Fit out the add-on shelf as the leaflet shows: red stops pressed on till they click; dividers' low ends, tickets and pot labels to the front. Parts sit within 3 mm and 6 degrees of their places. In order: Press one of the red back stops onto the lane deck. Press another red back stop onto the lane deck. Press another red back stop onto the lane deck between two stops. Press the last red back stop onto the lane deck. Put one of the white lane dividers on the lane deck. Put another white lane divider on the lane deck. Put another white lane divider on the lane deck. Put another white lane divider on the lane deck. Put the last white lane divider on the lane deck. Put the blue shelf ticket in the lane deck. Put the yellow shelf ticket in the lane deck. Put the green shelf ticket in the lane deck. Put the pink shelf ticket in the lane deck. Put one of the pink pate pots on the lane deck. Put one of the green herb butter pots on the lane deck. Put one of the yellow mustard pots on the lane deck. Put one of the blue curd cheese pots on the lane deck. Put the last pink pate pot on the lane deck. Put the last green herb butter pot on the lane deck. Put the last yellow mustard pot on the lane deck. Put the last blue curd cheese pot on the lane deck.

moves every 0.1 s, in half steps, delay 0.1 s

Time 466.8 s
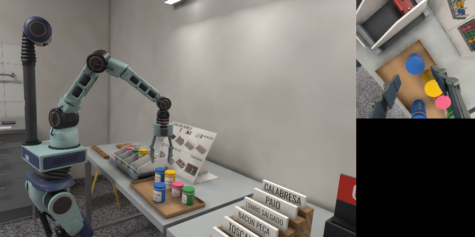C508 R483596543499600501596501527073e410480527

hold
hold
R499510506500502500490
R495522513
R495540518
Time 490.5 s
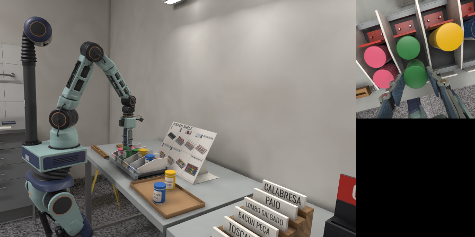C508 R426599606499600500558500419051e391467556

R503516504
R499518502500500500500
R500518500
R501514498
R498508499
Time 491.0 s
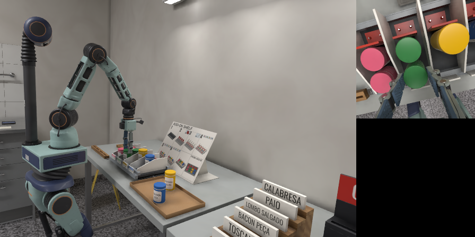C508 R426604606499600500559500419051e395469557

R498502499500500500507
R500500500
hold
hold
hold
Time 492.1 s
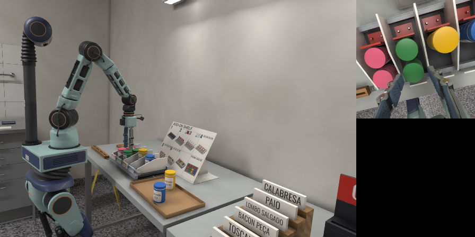C508 R429593603500600500560500420059e385465554

R559474429500492500500
R570494417499490502500
R572502413499490502500e530510464
R573506416498490499500e534514461
R570506417499490497500e532514465
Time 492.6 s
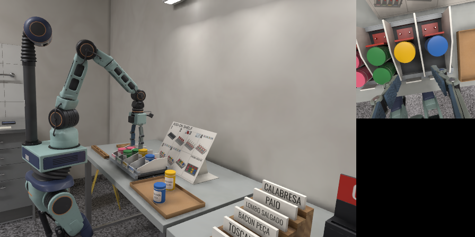C508 R447590582499600500567501426073e389466545

R568506416498490499500e533516463
R570506417498490499500
R570506417498490499500
R570506417498490499500
R571506415499490497500
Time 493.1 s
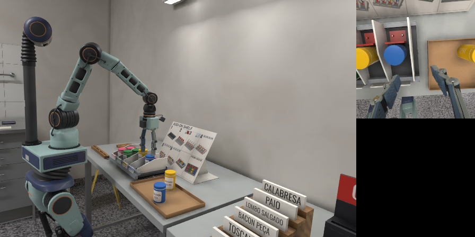C508 R466591560499600500574501433073e399472534

R570506417501490498500
R568506416498490499500
R567506418498490499500e536538456
R566506419499490497500
R562506424499490497500
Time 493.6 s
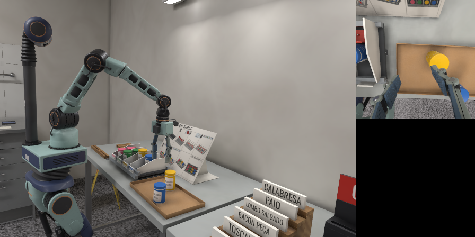C508 R485593537499600501580501440073e409482523

R546504445498494499500
R530502468498496499500
R514500487
hold
R500500500
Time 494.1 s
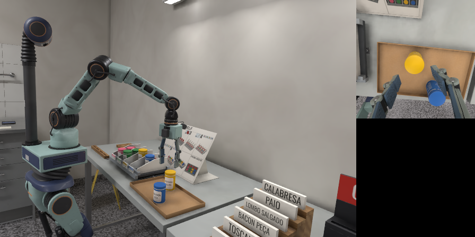C508 R493593528499600500583501444073e414487519

R500500500
R500502500500500500490
R503510506
R508522511
R510540512500502500500
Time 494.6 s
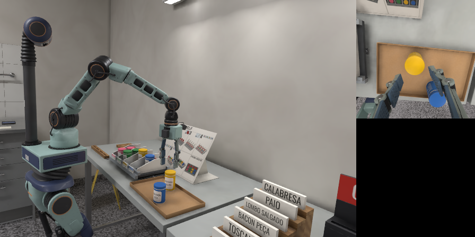C508 R493596530499600500583501444063e415488520

R510552512
R506548510
R503532504
R498516499
hold
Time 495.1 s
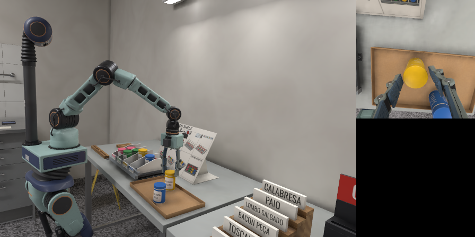C508 R495606531499600500582501443063e420493520

hold
R500498500500500500486
hold
hold
hold
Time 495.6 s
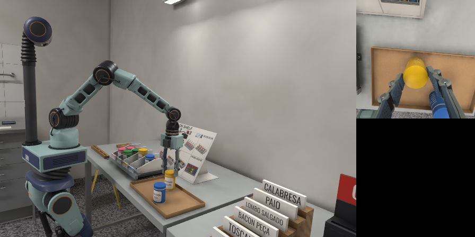C508 R495606531499600500582501443052e420493520

hold
hold
R496488503
R490474511500504500500
R467460528501512498500e468464510
R445452546500518500500e453448521
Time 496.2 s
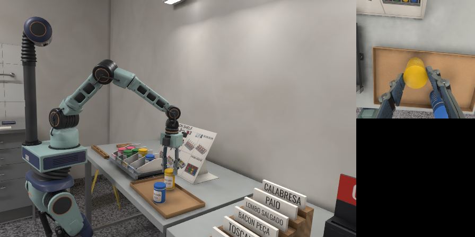C508 R493602533499600500581500441051e416489521

R431446555500522500500
R429446563500524500500
R428448562499524502500
R428448562501524503500
R428450562501524503500
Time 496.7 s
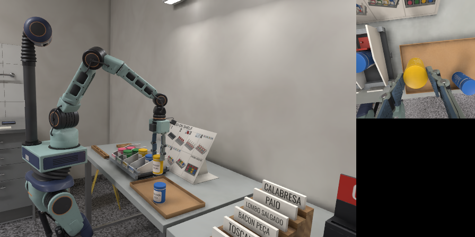C508 R474589548500600499566500425051e399472533

R426454565501524503500
R426462570501524503500
R427468572500526500500
R427476577500526500500
R428488578501524503500
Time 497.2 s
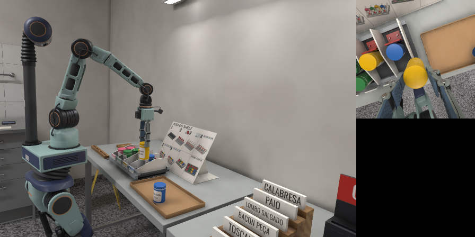C508 R454578567500600499547499411051e379463546

R435510579501524503500
R445532575501522503500
R463556567502516501500e535508498
R478570552502512501500
R490560528
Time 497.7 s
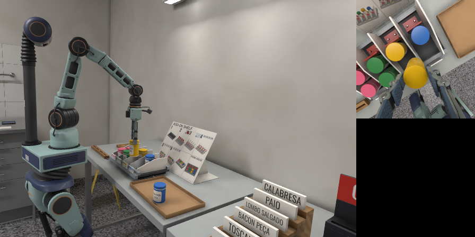C508 R439587586500600499529499404051e382464549

R496540512502502501500
R498518504
hold
hold
R504504502
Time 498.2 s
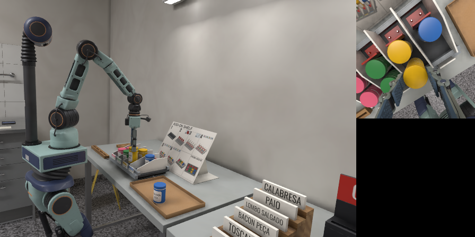C508 R438594589499600500527500404051e387465549

R505510503
R504514502
R502516501
R500516500
R500514500
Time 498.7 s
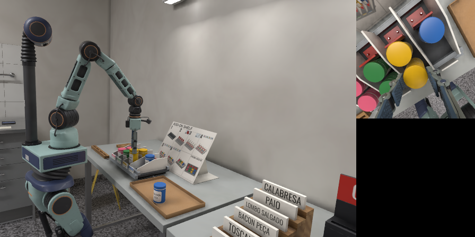C508 R439598589499600500527500404051e391467549

R500508500
R498502499500500500507
hold
R500500500
hold
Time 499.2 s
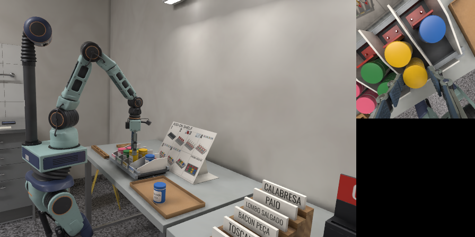C508 R439600589499600500527500404058e392467549

hold
hold
R500484500
R501466498
R506442485
R514428469500500500515
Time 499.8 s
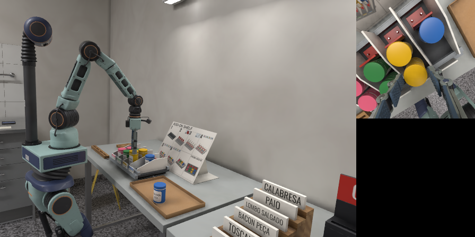C508 R439594589499600500527500404059e386465549

R527448440
R539480416
R545502404499498502500
R543512403e525508465
R545514404498498499500e527512460
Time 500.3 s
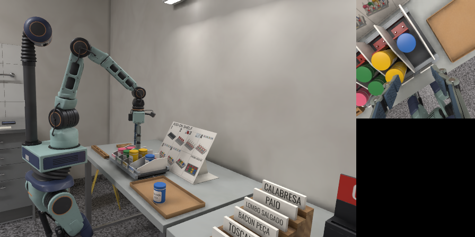C508 R448586569499600500528501404073e384465543

R546514402
R544514401
R542514405
R543516403499498497500
R545514404
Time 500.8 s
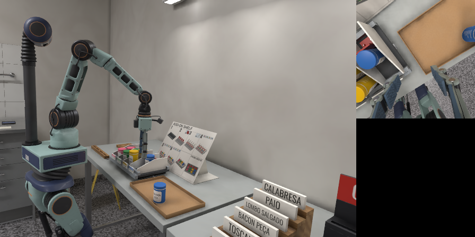C508 R460590542499600500529501404074e392469532

R546514402
R546514402498498499500e532530447
R542514405
R543514403
R541514408
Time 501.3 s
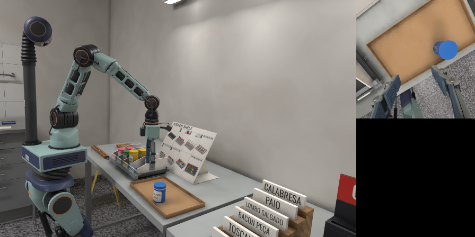C508 R473594516499600501530501405074e401478518

R539512416498498499500
R529510436
R518506462
R509502482
hold
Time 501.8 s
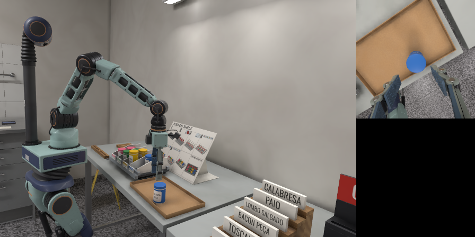C508 R481596498499600500531501405074e406485511

hold
hold
R505510503500500500490
R513524505
R517542506
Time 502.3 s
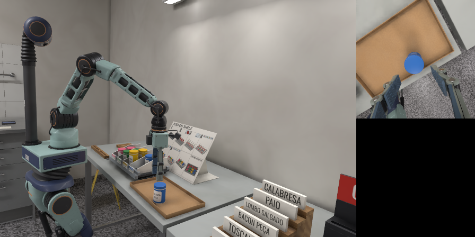C508 R482598499499600500531500405070e407486511

R515552506
R510546503e518524487
R504532502
R500516500
hold
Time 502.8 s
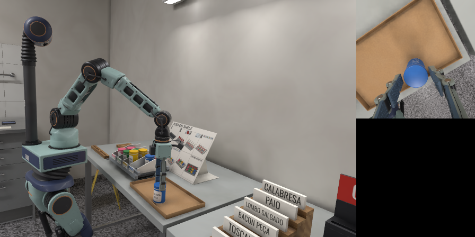C508 R485609499499600500531500405064e412492509

R500500500
R498500499500500500486
hold
hold
hold
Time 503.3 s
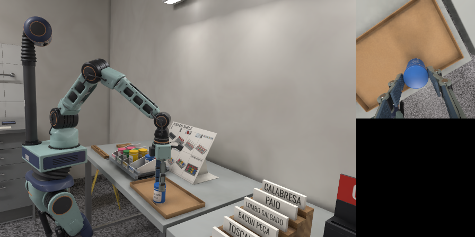C508 R485609500499600500531500405052e412492509

hold
hold
R499488506500502500500
R494476515
R480466544501506498500
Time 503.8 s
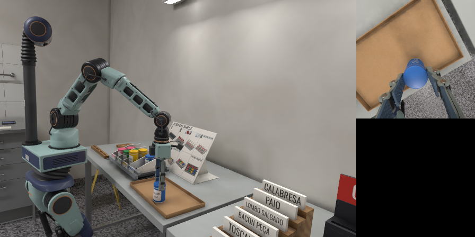C508 R484607501499600500530500405051e411490510

R467464573500512500500
R459462589499514502500
R458464593500514500500
R458464591500514500500
R456462594502514501500
